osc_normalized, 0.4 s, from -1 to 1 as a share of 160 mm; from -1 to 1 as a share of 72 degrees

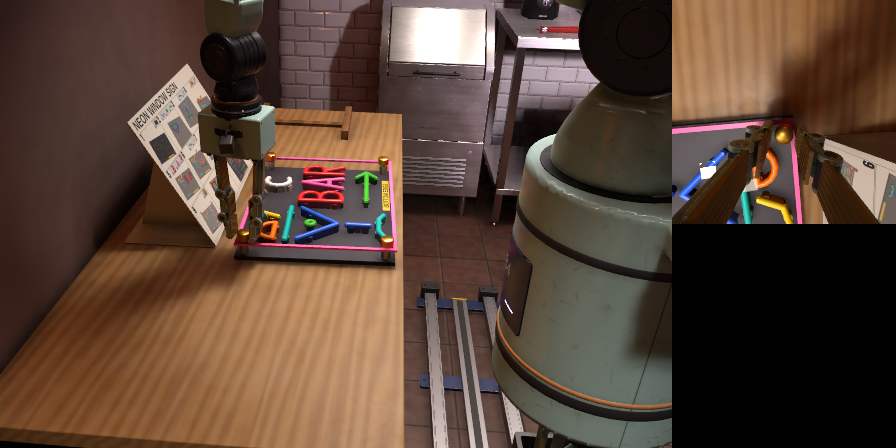R 593 -325 69, 0 0 -100, 98 -19 0, 35. Base. Camera 330 779 694, 6 -87 -48, -100 -8 2

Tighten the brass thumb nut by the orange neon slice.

[0.001, 0.003, 0.001, 0.001, 0.001, 0.483, 0.60, 0.000, 0.000, 0.000]
